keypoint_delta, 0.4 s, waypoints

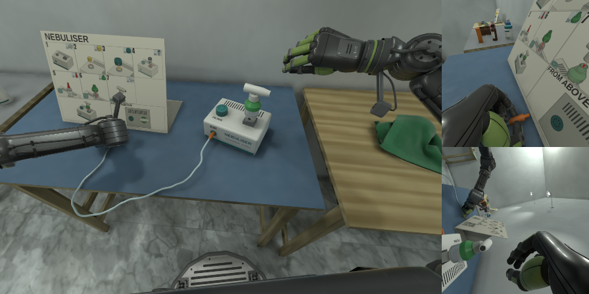R 174 230 433, -50 59 64, -83 -53 -16, 5, tips 15 37 124, 24 57 126, 6 57 125, -10 40 67, -21 39 60. L -372 494 449, 3 84 54, 99 4 -11, 0, tips 19 -33 106, 19 -53 108, 7 -43 70, -9 -40 62, -21 -40 57. Base. Camera 490, 0 78 62, 100 0 0

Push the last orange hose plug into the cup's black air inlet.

R500500500503503502496498500t500499500i500499499m500500500r500500500l500500500 L500500500495501500504501499t502477485i506525479m500500495r500500496l500500497 B500500500
